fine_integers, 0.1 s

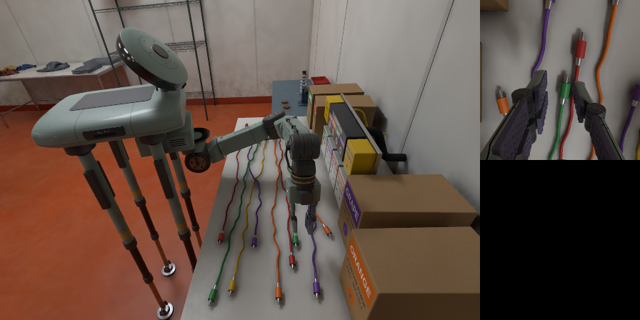R 518 -458 104, -4 -20 -98, -99 14 1, 28. Base. Camera 302 -917 682, 9 82 -56, 98 -16 -8
51767,-45781,10357,19537,-22387,1942,2841,0,0,0

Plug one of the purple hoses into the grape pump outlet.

51996,-51564,9857,18374,-23236,1996,2842,-19,12,-1
